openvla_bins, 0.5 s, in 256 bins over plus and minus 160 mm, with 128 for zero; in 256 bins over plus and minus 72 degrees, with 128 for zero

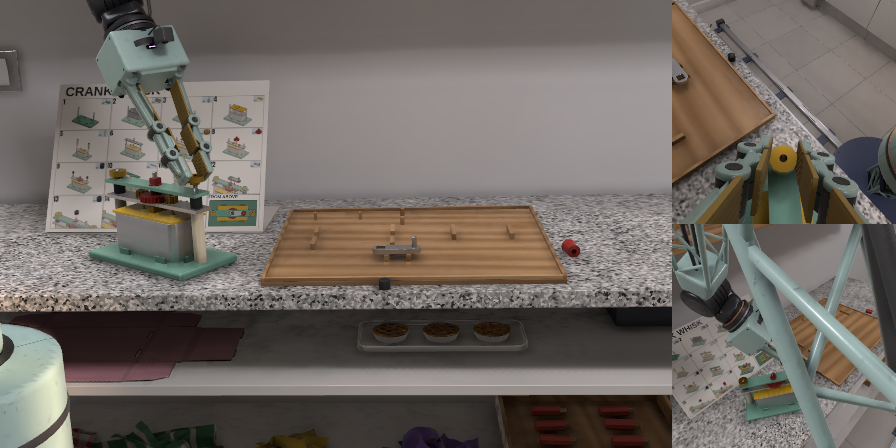R -232 -92 1528, 43 88 -21, -76 22 -61, 27. Base. Camera 492, -3 -96 -27

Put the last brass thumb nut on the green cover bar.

128 134 130 128 128 128 0 128 128 128
